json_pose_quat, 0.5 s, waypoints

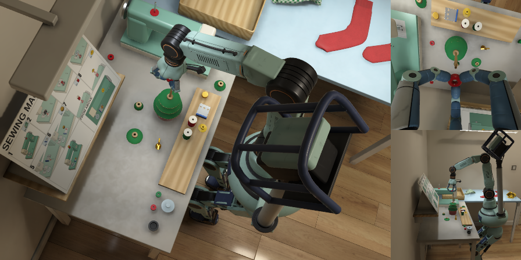R 362 -72 275, 1 0 -100, 31 95 0, 19, tips 0 -19 131, 14 8 131, -15 8 131. Base. Camera 233 579 1637, -1 -36 -93, -93 -35 14
{"arm": {"position": [0.362, -0.072, 0.275], "rotation": [0.003, 0.159, 0.987, -0.001], "gripper": 0.019, "thumb": [0.000, -0.019, 0.131], "index": [0.014, 0.008, 0.131], "middle": [-0.015, 0.008, 0.131]}, "base": [0.000, 0.000, 0.000]}

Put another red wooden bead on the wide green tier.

{"arm": {"position": [0.350, -0.073, 0.265], "gripper": 0.004, "thumb": [0.000, -0.013, 0.128], "index": [0.005, 0.002, 0.125], "middle": [-0.005, 0.003, 0.125]}}
